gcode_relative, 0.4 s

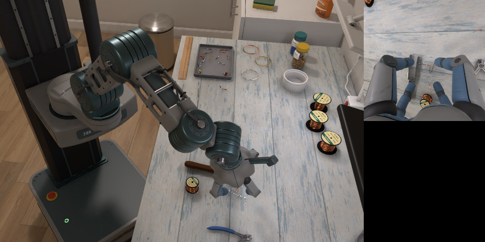R 615 215 75, -10 38 -92, 2 -92 -39, 74, tips 0 -46 157, 46 0 157, 0 46 158, -46 0 157. Camera 980 -258 869, -56 44 -71, 61 79 1

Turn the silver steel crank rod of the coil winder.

G91 G1 X9.1 Y13.5 Z-26.9 A4.4 B-3.4 C9.1 S73.6
